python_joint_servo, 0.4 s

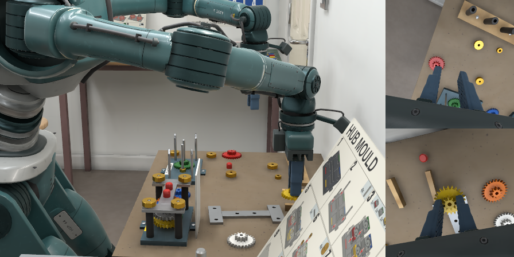R joints 83 36 -101 84 -94 75 -124, 515 -187 66, 1 0 -100, -12 -99 0, 22. L joints 91 36 -96 94 -90 84 -122, 491 158 150, 0 0 -100, 2 -100 0, 28. Torso joints 393. Base. Camera 248 -1188 485, 6 96 -28, 100 -7 -1
right.servo_j([1.455, 0.624, -1.760, 1.467, -1.642, 1.301, -2.158])
right.gripper.move(0.022)
left.servo_j([1.583, 0.635, -1.679, 1.632, -1.572, 1.469, -2.121])
left.gripper.move(0.028)
torso.move(0.393)
base.move(0.000, 0.000, 0.000)

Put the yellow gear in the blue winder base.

right.servo_j([1.484, 0.556, -1.755, 1.720, -1.682, 1.353, -1.869])
right.gripper.move(0.000)
